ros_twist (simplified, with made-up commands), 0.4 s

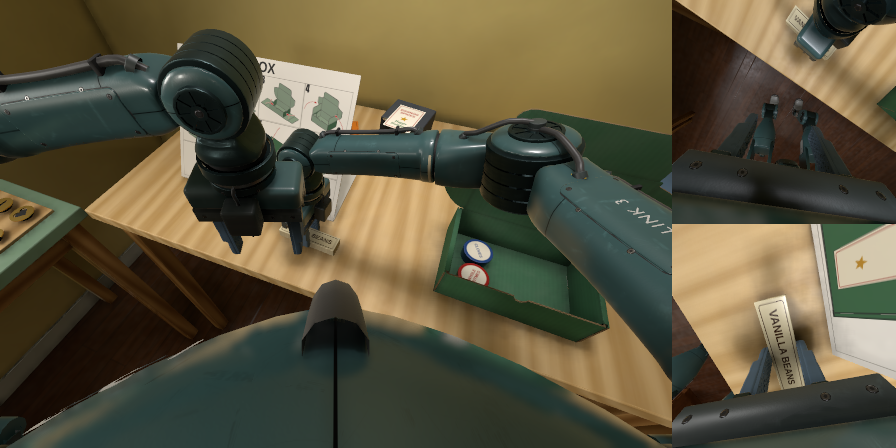R 472 55 23, -1 1 -100, 91 -42 -1, 34. L 322 90 208, 0 0 -100, -1 -100 0, 69. Base. Head 0 52. Camera 104 0 527, 62 0 -79, 0 -100 0

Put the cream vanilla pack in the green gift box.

right_twist: {linear: {x: -0.012, y: -0.048, z: 0.100}, angular: {x: 0.00, y: -0.01, z: -0.23}}
right_gripper: {position: 0.030}
left_twist: {linear: {x: 0.000, y: 0.000, z: 0.000}, angular: {x: 0.00, y: 0.00, z: 0.00}}
left_gripper: {position: 0.069}
cmd_vel: {linear: {x: 0.000, y: 0.000}, angular: {z: 0.000}}
head: {pan: 0.00, tilt: 0.00}
